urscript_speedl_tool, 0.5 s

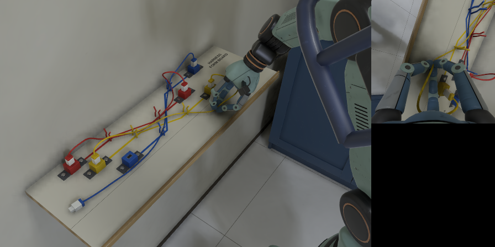R 91 711 787, -54 83 -13, -67 -33 67, 0, tips 0 -8 145, 7 4 145, -6 4 144. Base. Camera 728, 0 70 71, 100 0 0

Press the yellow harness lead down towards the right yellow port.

speedl(in_tool([0.000, 0.000, 0.000, 0.00, 0.00, 0.00]), a=5)
rq_move(199)
set_thumb([0.000, -0.042, 0.008])
set_index([0.031, 0.019, 0.007])
set_middle([-0.030, 0.018, 0.008])
set_base([0.000, 0.000, 0.000])
